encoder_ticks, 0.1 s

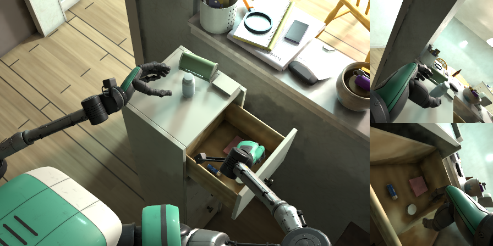R joints 38 124 -55 141 55 -53 62, 298 -456 92, -15 -24 -96, 94 -34 -7, 52, tips 15 13 124, 24 80 126, 6 80 125, -10 40 66, -21 39 60. L joints 73 14 -72 96 29 -38 124, 500 -233 274, 1 -96 -27, -100 -1 0, 65, tips 15 -7 125, 21 -86 126, 4 -87 125, -12 -88 122, -28 -89 109. Torso joints 355. Camera -207 -237 1274, 49 -3 -87, -7 -100 0
2479,3456,1422,3647,2677,1446,2749,52,15,13,124,24,80,126,6,80,125,-10,40,66,-21,39,60,2882,2205,1232,3145,2375,1619,3460,65,15,-7,125,21,-86,126,4,-87,125,-12,-88,122,-28,-89,109,355

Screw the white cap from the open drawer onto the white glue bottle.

2477,3452,1417,3648,2667,1446,2755,52,15,13,124,24,80,126,6,80,125,-10,41,66,-21,40,59,2880,2198,1231,3139,2370,1620,3460,64,15,-7,125,21,-86,126,4,-86,125,-12,-86,122,-27,-88,109,355
